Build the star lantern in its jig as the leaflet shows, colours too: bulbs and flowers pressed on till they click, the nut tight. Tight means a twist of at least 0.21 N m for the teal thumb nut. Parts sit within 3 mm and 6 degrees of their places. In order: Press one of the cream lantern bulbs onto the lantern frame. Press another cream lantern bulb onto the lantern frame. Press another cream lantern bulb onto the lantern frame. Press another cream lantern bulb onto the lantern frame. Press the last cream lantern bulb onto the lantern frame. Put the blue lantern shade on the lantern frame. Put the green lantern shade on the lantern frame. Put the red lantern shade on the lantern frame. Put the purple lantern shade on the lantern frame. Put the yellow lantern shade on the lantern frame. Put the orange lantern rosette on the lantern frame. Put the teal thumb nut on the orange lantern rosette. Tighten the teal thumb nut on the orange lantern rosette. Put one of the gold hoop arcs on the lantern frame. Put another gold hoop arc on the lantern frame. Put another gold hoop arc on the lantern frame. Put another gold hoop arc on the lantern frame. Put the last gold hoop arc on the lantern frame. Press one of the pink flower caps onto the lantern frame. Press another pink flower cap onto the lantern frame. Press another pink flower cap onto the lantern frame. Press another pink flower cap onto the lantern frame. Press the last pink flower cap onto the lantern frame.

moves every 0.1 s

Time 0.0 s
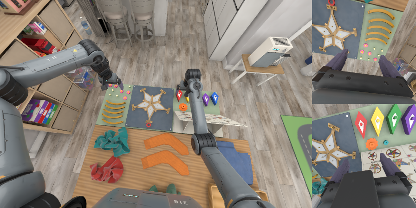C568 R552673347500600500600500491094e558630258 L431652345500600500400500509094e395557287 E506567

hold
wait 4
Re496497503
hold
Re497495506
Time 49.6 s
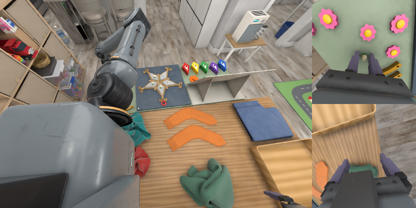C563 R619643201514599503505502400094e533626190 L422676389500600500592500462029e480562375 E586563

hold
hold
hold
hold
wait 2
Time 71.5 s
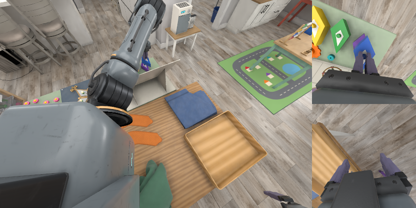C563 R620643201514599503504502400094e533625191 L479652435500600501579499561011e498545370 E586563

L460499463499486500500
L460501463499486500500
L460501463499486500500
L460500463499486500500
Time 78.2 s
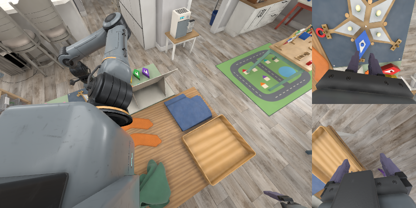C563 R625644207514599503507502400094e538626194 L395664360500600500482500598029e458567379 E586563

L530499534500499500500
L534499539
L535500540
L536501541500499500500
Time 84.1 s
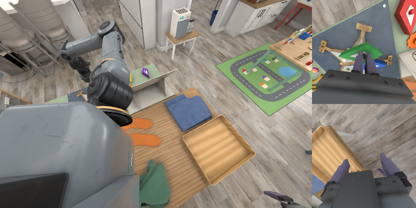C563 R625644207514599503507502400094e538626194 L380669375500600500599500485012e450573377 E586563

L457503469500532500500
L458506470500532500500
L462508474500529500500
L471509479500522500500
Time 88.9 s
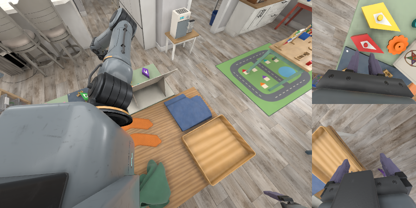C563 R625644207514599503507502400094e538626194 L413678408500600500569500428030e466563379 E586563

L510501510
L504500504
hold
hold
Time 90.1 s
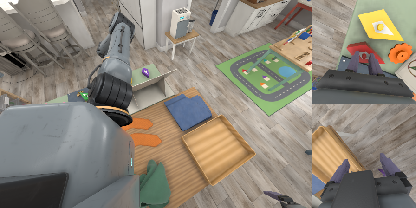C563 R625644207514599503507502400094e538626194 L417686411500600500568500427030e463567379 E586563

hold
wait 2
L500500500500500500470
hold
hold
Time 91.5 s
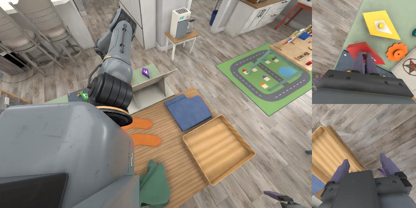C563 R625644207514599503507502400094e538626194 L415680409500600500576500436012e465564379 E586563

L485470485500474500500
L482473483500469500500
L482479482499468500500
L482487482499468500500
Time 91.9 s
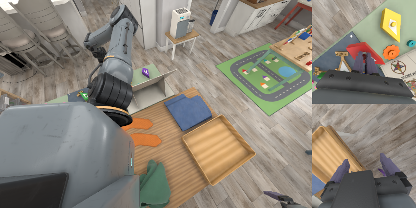C563 R625644207514599503507502400094e538626194 L407669401500600500597500477012e467561379 E586563

L481495481500467500500
L481499481500467500500
L482500482500467500500
L482500483500468500500
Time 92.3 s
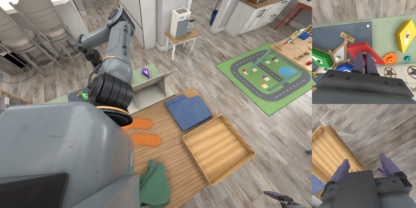C563 R625644207514599503507502400094e538626194 L399668393500600500596500527012e463563379 E586563

L482500483500468500500
L481500481500467500500
L482500482500467500500
L482501482500468500500
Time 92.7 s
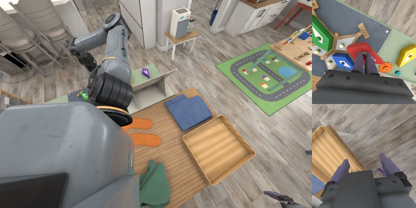C563 R625644207514599503507502400094e538626194 L392668385500600500572500570012e458567379 E586563

L481503482500468500500
L482505482500467500500
L482507482500467500500
L482509482500468500500
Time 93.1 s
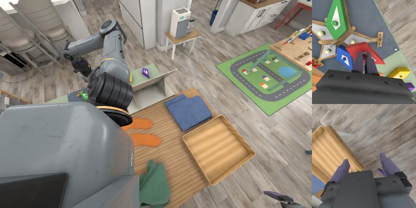C563 R625644207514599503507502400094e538626194 L384671377500600500530500596012e452573378 E586563

L481510482500468500500
L484510484500471500500
L488510488500478500500
L493510493500486500500
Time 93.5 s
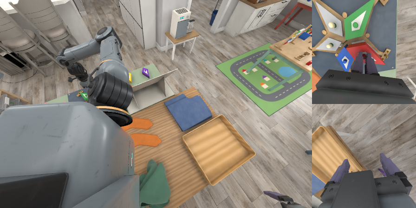C563 R625644207514599503507502400094e538626194 L377675370500600500491500600012e445578376 E586563

L497509497
L499507499500498500500
L500505500
hold
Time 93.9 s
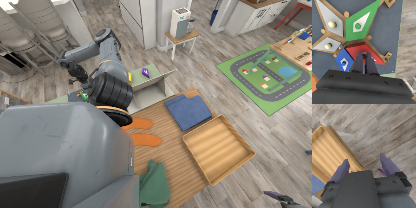C563 R625644207514599503507502400094e538626194 L377678370500600500488500599012e444580375 E586563

hold
hold
L500501500
L500503500500501500500
L500505500
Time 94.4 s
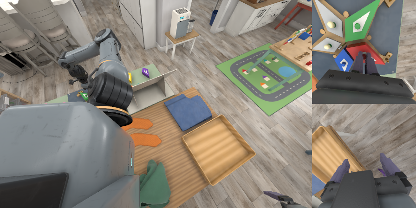C563 R625644207514599503507502400094e538626194 L377679370500600500488500599012e443580375 E586563

L499506500
L499506500
L500505499
L500505500
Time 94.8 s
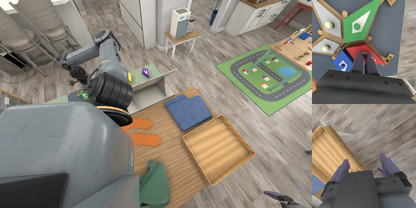C563 R625644207514599503507502400094e538626194 L377681370500600500489500599012e443581374 E586563

L500505500
L500503500
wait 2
L500501500500501500518
hold
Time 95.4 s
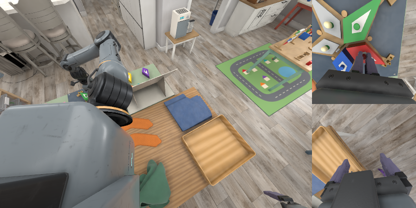C563 R625644207514599503507502400094e538626194 L377682370500600500489500599012e442582374 E586563

hold
L500500500
L500497500
L501493501
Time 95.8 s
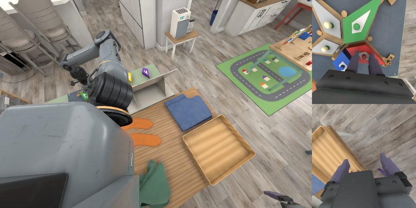C563 R625644207514599503507502400094e538626194 L377682370500600500489500599030e443581374 E586563

L504487503
L508483506
L520484513
L532489520500501500500
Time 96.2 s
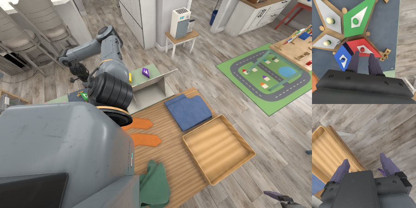C563 R625644207514599503507502400094e538626194 L381676373500600500489500599030e448576377 E586563

L541495526500502500500
L544499528500502500500
L545500529500502500500
L545500529
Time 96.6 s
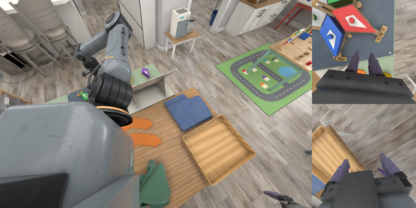C563 R625644207514599503507502400094e538626194 L400675385500600501492499600030e461565379 E586563

L545500529499502500500
L545500529
L544500529500502500500e518476496
L545500529500502500500e515480496
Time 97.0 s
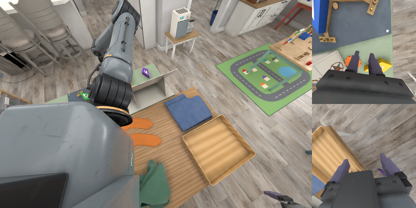C563 R625644207514599503507502400094e538626194 L419675398500600500495500600030e471555378 E586563

L545499528500502500500
L545499529500502500500
L545502529500502500500
L545503529
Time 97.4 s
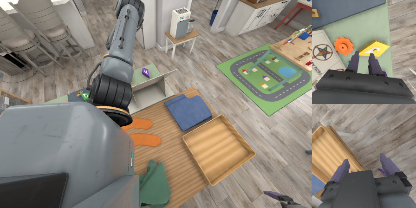C563 R625644207514599503507502400094e538626194 L439675411500600500498500600030e477549377 E586563

L545503528500502500500
L545504529
L544504529501502500500
L544504529501502500500
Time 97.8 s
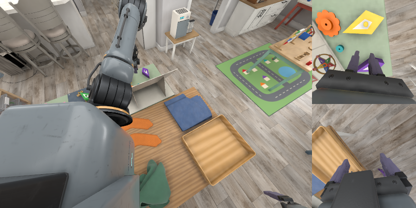C563 R625644207514599503507502400094e538626194 L456676423500600500500500600030e479549377 E586563

L541504526500502500500
L535504523
L524503516500501500500
L513502509
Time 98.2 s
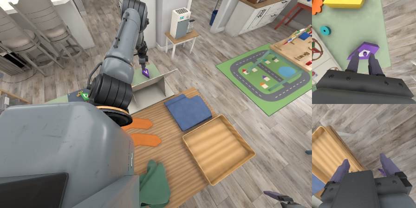C563 R625644207514599503507502400094e538626194 L473678434500600500503500600030e480554378 E586563

L505501503
hold
hold
L501506500
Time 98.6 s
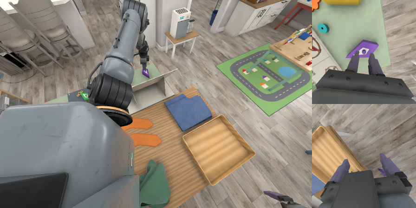C563 R625644207514599503507502400094e538626194 L475678435500600500503500600030e480555378 E586563

L501512500
L499515499
L499515500
L500513500
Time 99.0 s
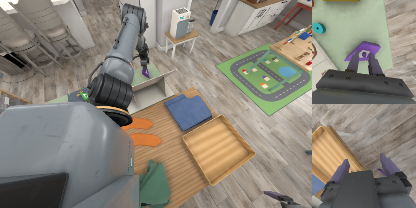C563 R625644207514599503507502400094e538626194 L475684435500600500503500600030e478559379 E586563

L500509500501500500500
L500505500
hold
hold
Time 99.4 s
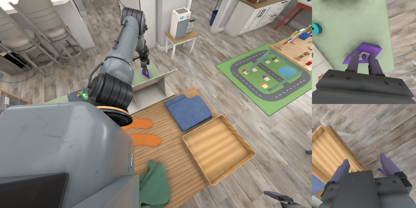C563 R625644207514599503507502400094e538626194 L475687435500600500503500600030e477561379 E586563

hold
L501500500500500500470
hold
hold
hold
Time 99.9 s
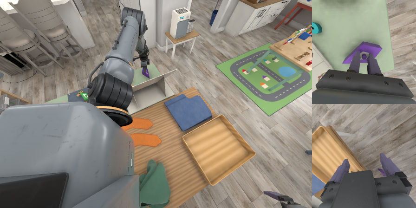C563 R625644207514599503507502400094e538626194 L475687435500600500503500600017e477561379 E586563

hold
hold
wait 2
L500497500
L500493500
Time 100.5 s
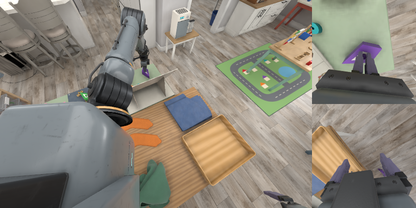C563 R625644207514599503507502400094e538626194 L475686435500600500503500600012e477561379 E586563

L500486500
L500477501
L498471499
L495468496499502500500
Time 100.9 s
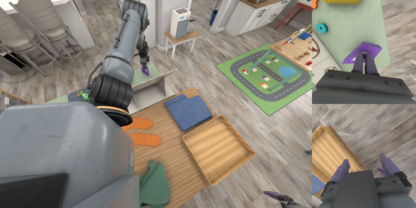C563 R625644207514599503507502400094e538626194 L475677435500600501503499600011e481553377 E586563

L486469489499505500500
L475472480500509500500
L465479472500511500500
L460489467499513500500
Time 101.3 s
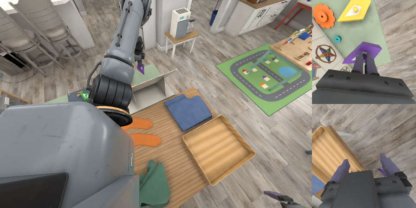C563 R625644207514599503507502400094e538626194 L465665427500600501515499599011e484542374 E586563

L457496465499514500500
L457499465500515500500
L457500465500515500500
L457501465499514500500
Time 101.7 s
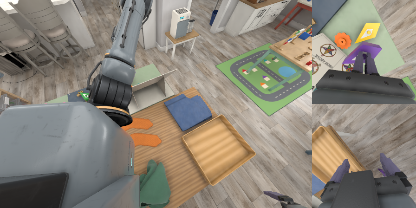C563 R625644207514599503507502400094e538626194 L449664413500600501534499594011e485541373 E586563

L457501465499514500500
L457500465500514500500
L457500465500514500500
L456500465500514500500
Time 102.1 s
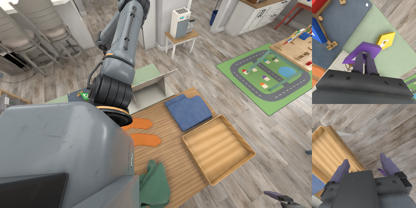C563 R625644207514599503507502400094e538626194 L430664397500600500553499585011e480546376 E586563

L457500466500514500500
L457500466500514500500
L457500465500514500500
L457500465500514500500
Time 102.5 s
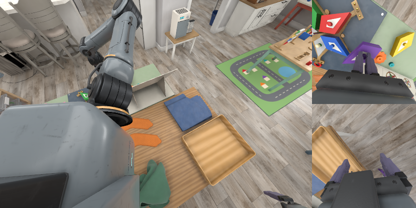C563 R625644207514599503507502400094e538626194 L411664382500600500570499571011e471555378 E586563

L457500465500515500500
L457500465500515500500
L457500465500514500500
L457500465500514500500
